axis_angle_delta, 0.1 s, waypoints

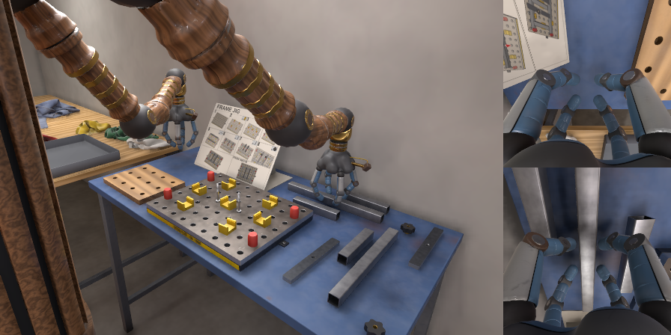R 835 -166 884, 0 0 -100, -72 70 0, 59, tips 0 -40 179, 40 0 179, 0 40 179, -40 0 179. L 681 512 961, 0 0 -100, -71 -71 0, 42, tips 0 31 179, 31 0 179, 0 -30 179, -31 0 179. Base. Camera -163 -663 1454, 69 61 -39, 67 -74 1

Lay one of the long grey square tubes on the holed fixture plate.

right position: 0.0 0.0 -0.9; rotation: -0.27 -0.42 0.87 0.8; gripper: 6.0; thumb: 0.0 0.0 0.1; index: 0.0 0.0 0.0; middle: 0.0 0.0 0.0; ring: 0.0 0.0 0.0
left position: 0.0 0.0 0.1; rotation: 0.93 0.33 0.14 0.2; gripper: 4.2; thumb: 0.0 0.0 0.0; index: 0.0 0.0 0.0; middle: 0.0 0.0 0.0; ring: 0.0 0.0 0.0
base: 0.0 0.0 0.0
